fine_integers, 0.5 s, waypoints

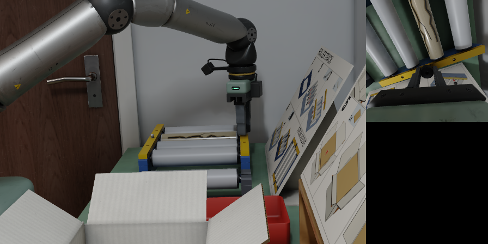R 604 354 87, 0 0 -100, 29 96 0, 31. Camera 575 -984 400, -9 97 -21, 100 7 -6
60413,35433,8705,4590,31054,8,3073

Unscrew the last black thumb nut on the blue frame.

60322,35426,8921,-13395,28388,31,30
